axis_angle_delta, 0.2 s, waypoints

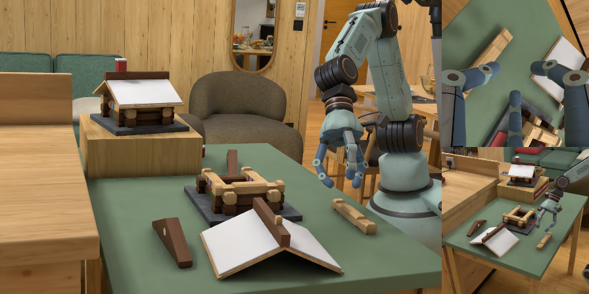R 338 517 94, 4 63 -78, 88 34 32, 46, tips 0 -31 147, 27 15 147, -27 15 147. Base. Camera 736 1568 426, -12 -96 -25, -99 11 6

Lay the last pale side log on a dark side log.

position: -2.2 0.3 -1.4; rotation: 0.06 0.02 1.00 9.5; gripper: 4.6; thumb: 0.0 -0.1 0.0; index: 0.0 0.0 0.0; middle: 0.0 0.0 0.0
base: 0.0 0.0 0.0
